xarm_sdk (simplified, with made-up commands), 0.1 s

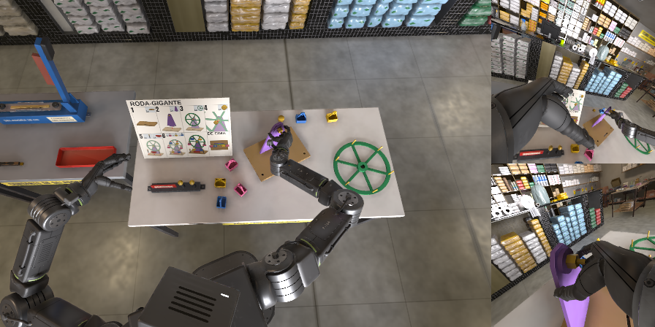R 571 -467 194, 82 9 -56, 13 -99 4, 40, tips 17 5 105, 16 79 104, 5 38 53, -8 36 47, -18 35 43. L 478 81 505, -17 -87 -47, -98 19 0, 81, tips 13 10 103, 18 -89 104, 3 -89 105, -11 -90 102, -24 -88 86. Base. Camera 123 -128 1228, 33 -14 -93, -38 -92 1
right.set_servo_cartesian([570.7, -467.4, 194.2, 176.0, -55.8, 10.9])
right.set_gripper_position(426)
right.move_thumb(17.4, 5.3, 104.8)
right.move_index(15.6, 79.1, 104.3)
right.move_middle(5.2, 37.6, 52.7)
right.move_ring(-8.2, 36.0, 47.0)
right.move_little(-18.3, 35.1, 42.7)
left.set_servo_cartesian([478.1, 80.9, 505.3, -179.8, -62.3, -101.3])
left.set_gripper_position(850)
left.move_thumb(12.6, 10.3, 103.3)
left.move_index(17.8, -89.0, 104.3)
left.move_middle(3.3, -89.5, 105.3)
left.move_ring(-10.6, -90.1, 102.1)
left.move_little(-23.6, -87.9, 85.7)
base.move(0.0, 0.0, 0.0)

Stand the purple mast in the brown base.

right.set_servo_cartesian([571.3, -468.0, 184.5, 176.3, -55.0, 10.7])
right.set_gripper_position(259)
right.move_thumb(17.0, 50.2, 92.8)
right.move_index(17.8, 29.0, 91.3)
right.move_ring(-8.3, 35.8, 46.9)
right.move_little(-17.7, 34.3, 43.5)
left.set_servo_cartesian([479.4, 79.4, 504.9, -180.0, -62.2, -101.1])
base.move(0.1, -0.3, 0.0)
